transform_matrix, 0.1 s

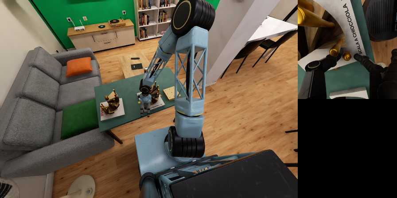R 498 85 801, 0 0 -100, -95 30 0, 39, tips 0 -32 176, 30 125 157, 0 30 178, -30 124 157. Base. Camera 9 185 1639, 54 -14 -83, -25 -97 0
matrix: -0.300 -0.954 0.000 0.498 -0.954 0.300 -0.001 0.085 0.001 0.000 -1.000 0.801; gripper: 0.039; thumb: 0.000 -0.032 0.176; index: 0.030 0.125 0.157; middle: 0.000 0.030 0.178; ring: -0.030 0.124 0.157
base: 0.000 0.000 0.000

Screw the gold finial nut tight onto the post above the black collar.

matrix: -0.300 -0.954 0.000 0.498 -0.954 0.300 -0.002 0.085 0.002 0.000 -1.000 0.801; gripper: 0.032; thumb: 0.000 -0.027 0.176; index: 0.030 0.125 0.156; middle: 0.000 0.025 0.178
